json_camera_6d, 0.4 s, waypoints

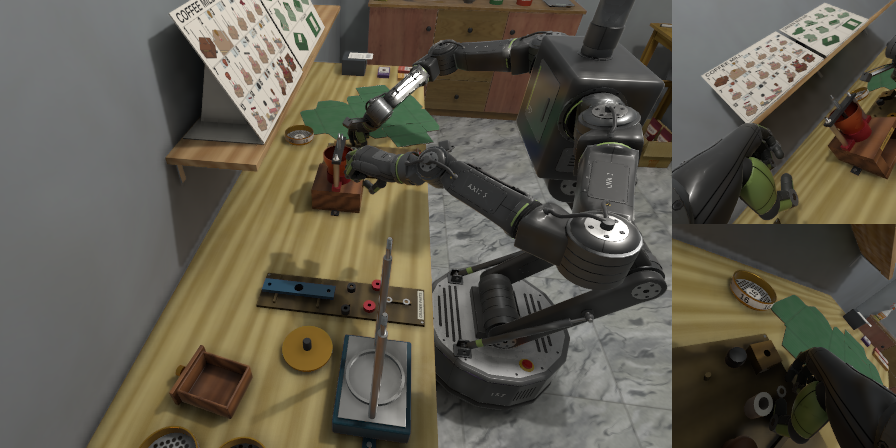R 73 -264 1443, -1 73 68, -43 -62 66, 14, tips 17 26 106, 17 68 108, 6 43 75, -10 40 66, -21 39 60. L 49 -99 933, -40 46 80, 70 72 -6, 12, tips 17 -27 106, 18 -66 108, 6 -44 74, -10 -40 66, -22 -39 60. Base. Camera 760, 0 -75 -66
{"right": {"position": [0.073, -0.264, 1.443], "rotation": [-0.903, 0.286, -0.320, -0.429, -0.620, 0.657], "gripper": 0.014, "thumb": [0.017, 0.026, 0.106], "index": [0.017, 0.068, 0.108], "middle": [0.006, 0.043, 0.075], "ring": [-0.010, 0.040, 0.066], "little": [-0.021, 0.039, 0.060]}, "left": {"position": [0.049, -0.099, 0.933], "rotation": [0.598, -0.530, 0.601, 0.696, 0.715, -0.062], "gripper": 0.012, "thumb": [0.017, -0.027, 0.106], "index": [0.018, -0.066, 0.108], "middle": [0.006, -0.044, 0.074], "ring": [-0.010, -0.040, 0.066], "little": [-0.022, -0.039, 0.060]}, "base": [0.000, 0.000, 0.000]}

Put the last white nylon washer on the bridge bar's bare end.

{"right": {"position": [0.073, -0.263, 1.443], "rotation": [-0.903, 0.286, -0.320, -0.429, -0.620, 0.656], "gripper": 0.006, "thumb": [0.017, 0.031, 0.106], "index": [0.017, 0.061, 0.108], "middle": [0.006, 0.044, 0.075], "ring": [-0.010, 0.040, 0.066], "little": [-0.021, 0.039, 0.060]}, "left": {"position": [0.049, -0.099, 0.933], "rotation": [0.598, -0.530, 0.601, 0.696, 0.715, -0.062], "gripper": 0.013, "thumb": [0.017, -0.027, 0.106], "index": [0.018, -0.066, 0.108], "middle": [0.006, -0.044, 0.074], "ring": [-0.010, -0.041, 0.065], "little": [-0.021, -0.040, 0.060]}, "base": [0.000, 0.000, 0.000]}
